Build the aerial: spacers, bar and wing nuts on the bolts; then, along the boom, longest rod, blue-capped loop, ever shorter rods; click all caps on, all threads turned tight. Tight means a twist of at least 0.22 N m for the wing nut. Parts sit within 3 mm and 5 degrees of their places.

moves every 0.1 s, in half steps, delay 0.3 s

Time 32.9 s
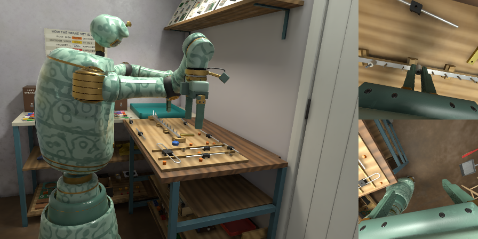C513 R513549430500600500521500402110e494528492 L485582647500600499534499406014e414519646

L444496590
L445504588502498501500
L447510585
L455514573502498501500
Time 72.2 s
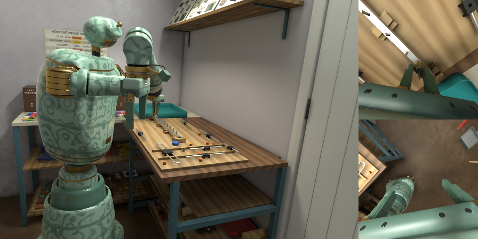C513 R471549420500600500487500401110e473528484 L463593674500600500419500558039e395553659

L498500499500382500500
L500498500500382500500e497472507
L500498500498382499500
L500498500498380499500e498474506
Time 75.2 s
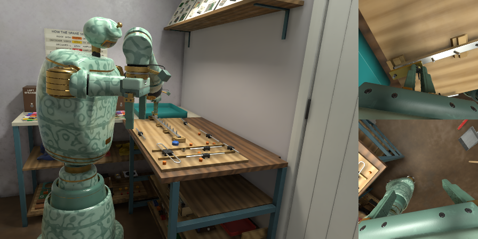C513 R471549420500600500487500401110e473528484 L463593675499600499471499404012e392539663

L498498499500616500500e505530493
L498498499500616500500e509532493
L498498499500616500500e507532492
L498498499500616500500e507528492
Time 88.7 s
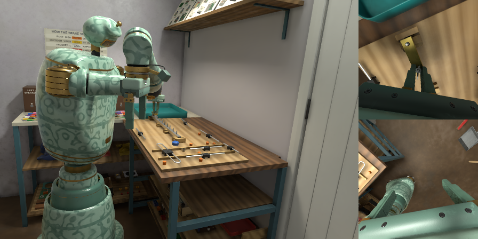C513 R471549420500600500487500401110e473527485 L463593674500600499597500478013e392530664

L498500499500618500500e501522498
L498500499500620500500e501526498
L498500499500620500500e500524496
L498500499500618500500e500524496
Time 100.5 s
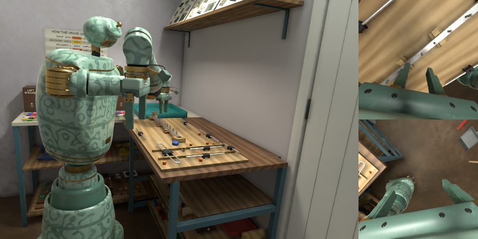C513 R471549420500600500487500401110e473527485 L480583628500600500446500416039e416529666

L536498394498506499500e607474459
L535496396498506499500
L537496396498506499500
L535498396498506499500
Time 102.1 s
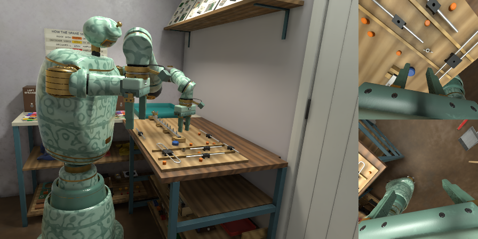C513 R471549420500600500487500401110e473527485 L511587540499600501432499427039e488520609

L511524472
L506512485
hold
L500500500
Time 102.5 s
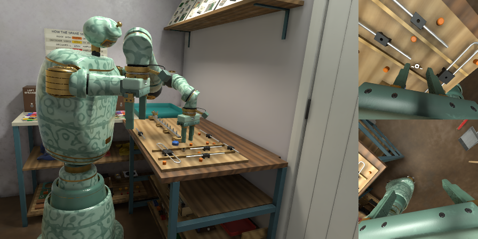C513 R471549420500600500487500401110e473527485 L515595529499600500430500428039e490526596

hold
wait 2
L497502503500522500480
L494504504500544500500
L493504506500552500500
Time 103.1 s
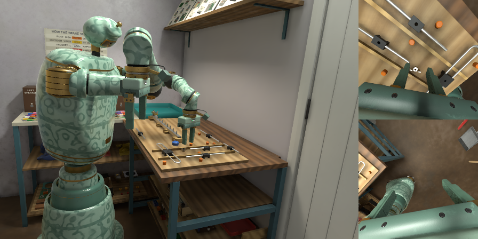C513 R471549420500600500487500401110e473527485 L516597527500600500430500428039e491528594

L496502505500552500500
L494504504500552500500
L494504504500552500500
L493504506500552500500
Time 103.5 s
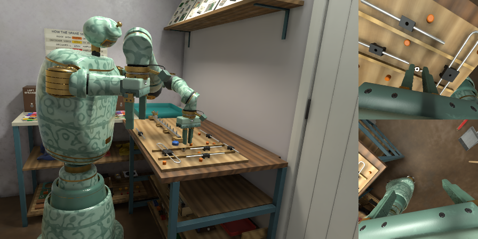C513 R471549420500600500487500401110e473527485 L515597528500600500414500449019e490530595

L493502506501552498500
L493502506501552498500
L492504503500552500500
L492504503500552500500
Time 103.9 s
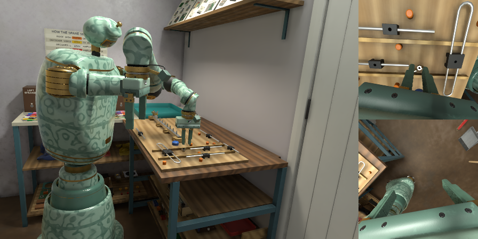C513 R471549420500600500487500401110e473527485 L514598529499600500401499486019e490533597

L493504506500552500500
L493504506500552500500
L494504504500552500500
L494504504500552500500
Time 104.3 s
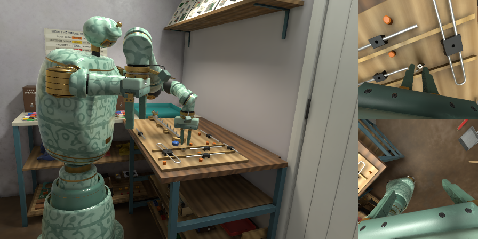C513 R471549420500600500487500401110e473527485 L513599530500600500403500526019e490536598

L494506504500548500500
L494514504501530498500
L497524501
L500528500
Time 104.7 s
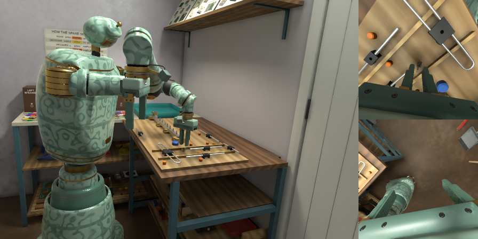C513 R471549420500600500487500401110e473527485 L512600531499600500418499557019e489539599

L500526500
L497518501
L498510499
L500506500
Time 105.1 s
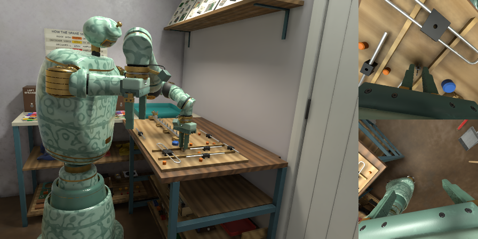C513 R471549420500600500487500401110e473527485 L511605532500600501430499571019e488543599

L500504500500500500481
hold
hold
hold
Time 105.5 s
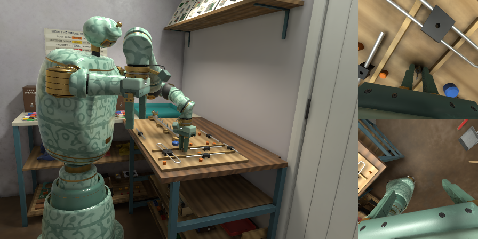C513 R471549420500600500487500401110e473527485 L511608532500600501430500571019e488545599

hold
hold
hold
hold
hold
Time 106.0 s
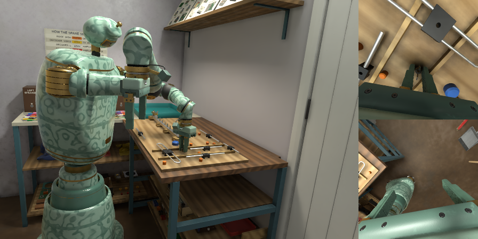C513 R471549420500600500487500401110e473527485 L511608532500600501430499571018e488545599

hold
L497480501500498500500
L497458503500494500500
L494438517500482500500
L489432534499468502500
L481444557499460502500
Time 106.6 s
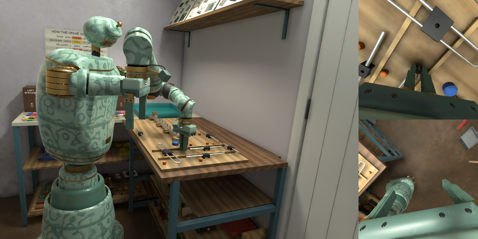C513 R471549420500600500487500401110e473527485 L511606532500600501429500570013e488544599

L476462574501458503500
L473478584501458503500
L471488587502456501500
L470492589502456501500
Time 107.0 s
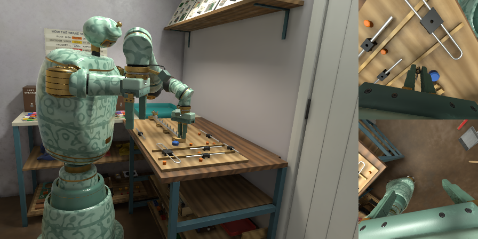C513 R471549420500600500487500401110e473527485 L509594539500600500416500554013e488535608

L472492590499458502500
L472492592499458502500
L470492591502458501500
L470492589502458501500
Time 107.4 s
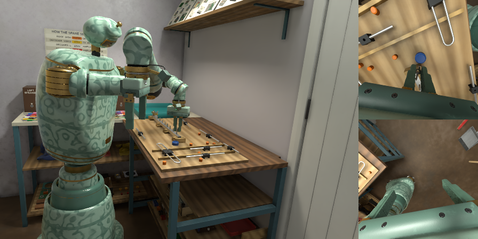C513 R471549420500600500487500401110e473527485 L502591559500600500402500521013e481530626

L472492590502456501500
L472492590501456503500
L470492589501458503500
L472492590500458500500
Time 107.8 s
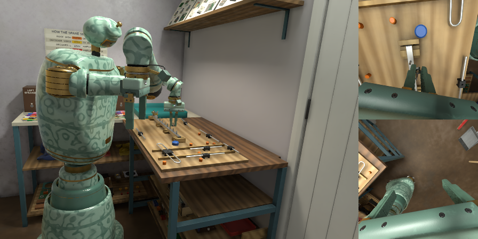C513 R471549420500600500487500401110e473527485 L496589579500600500401500490013e468527643

L472492590500456500500
L470492591502456501500
L470492589502458501500
L472492590502458501500
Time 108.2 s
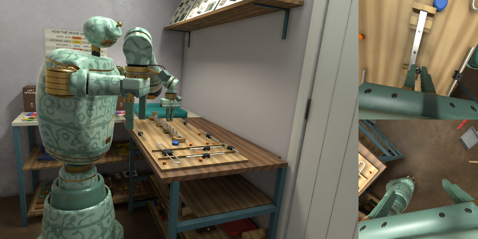C513 R471549420500600500487500401110e473527485 L490587598500600499409500459013e451526656

L472492590502458501500
L470492589500458500500
L470492589500458500500
L472492590502456501500e425508506
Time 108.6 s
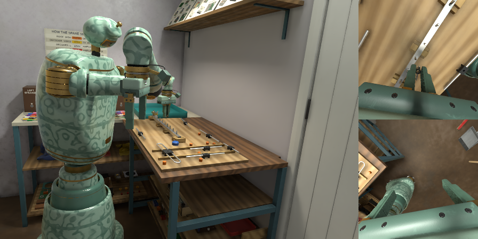C513 R471549420500600500487500401110e473527485 L483586617500600499427500432013e431526664

L473490588502456501500e436510499
L473492588502458501500e439506498
L470492589502458501500e444504496
L470492589500458500500
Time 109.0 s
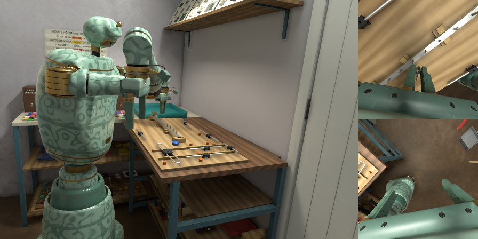C513 R471549420500600500487500401110e473527485 L478584634500600499449500414013e413527666

L471492587500458500500
L473494588502458501500
L473498588502458501500e472502494
L471504587502458501500e474506495
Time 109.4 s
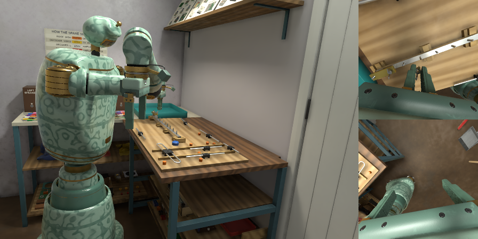C513 R471549420500600500487500401110e473527485 L471582656500600499482499402013e400528665

L472508586503460499500e482504495
L474510580503462499500e486498497
L478514569500466500500e496504499
L484512554500476500500
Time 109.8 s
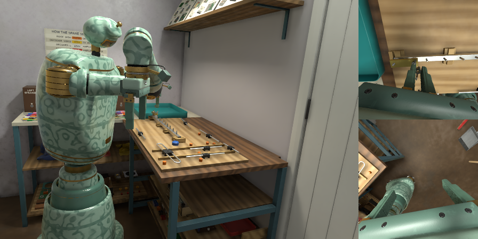C513 R471549420500600500487500401110e473527485 L465583675500600499514499401013e394528664

L488510538502484501500
L495504519
L498502506
hold
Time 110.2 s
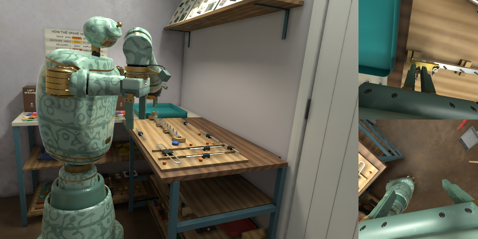C513 R471549420500600500487500401110e473527485 L461585687500600499534499406013e392528664

hold
hold
L497502497
L495506496502500501500
L493508497
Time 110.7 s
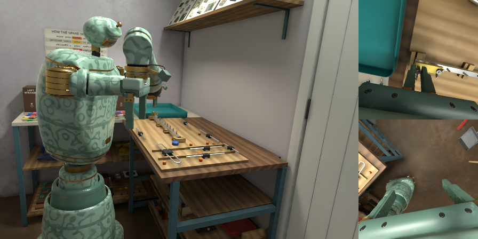C513 R471549420500600500487500401110e473527485 L460586690500600500537500407013e393528664

L493508497502500501500
L495508496502500501500
L496508499502500501500
L496508499
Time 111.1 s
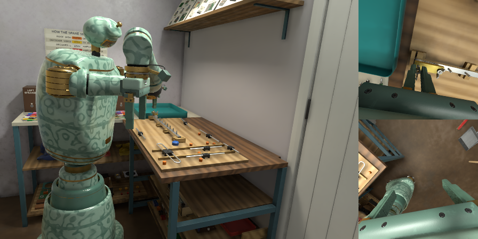C513 R471549420500600500487500401110e473527485 L459587689499600501537501407013e392528663

L498510499
L498510499
L500510500
L500510500
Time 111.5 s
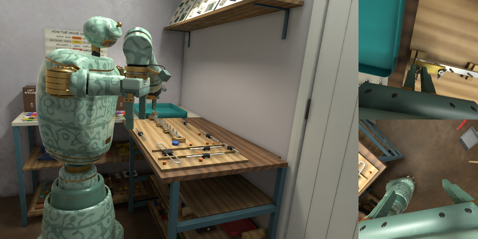C513 R471549420500600500487500401110e473527485 L458590689499600502537502407013e391529663

L500512500
L500500500
hold
hold
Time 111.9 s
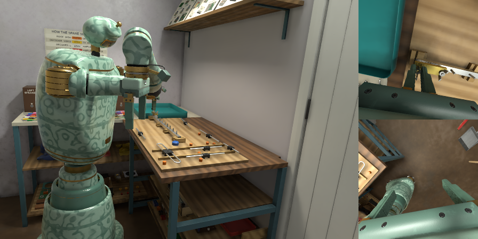C513 R471549420500600500487500401110e473527485 L458591689499600502537502407013e391529663

hold
hold
hold
L500488500
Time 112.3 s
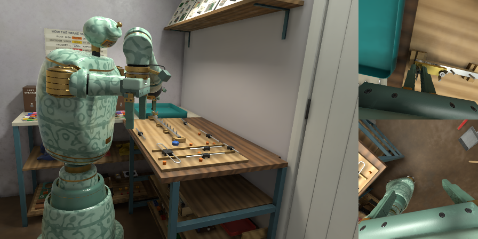C513 R471549420500600500487500401110e473527485 L458591689499600502537502407013e391529663

L502478501
L505476504
L509480505
L507488505
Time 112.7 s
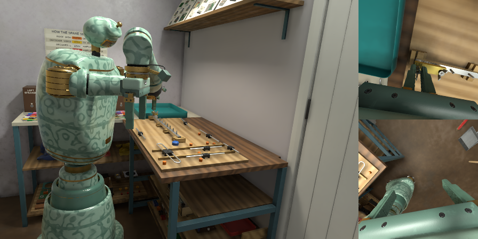C513 R471549420500600500487500401110e473527485 L458589689499600502537502407013e391528663

hold
hold
hold
L498502499
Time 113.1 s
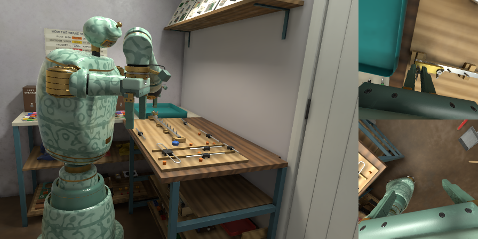C513 R471549420500600500487500401110e473527485 L460586690499600502537502407013e393527664

L496506499
L495508496
L493506495498500499500
L495506496
L494508498498498499500
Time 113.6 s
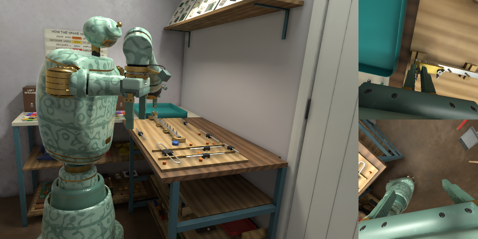C513 R471549420500600500487500401110e473527485 L459587690499600502537502407013e392527664

L496510499
L498510499
L500510500
L500510500
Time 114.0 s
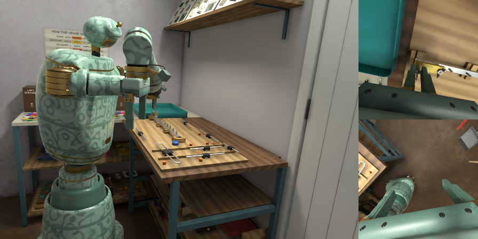C513 R471549420500600500487500401110e473527485 L458589689499600501538501408013e391527663

L498510499e500510500
L498510499
hold
L500502500
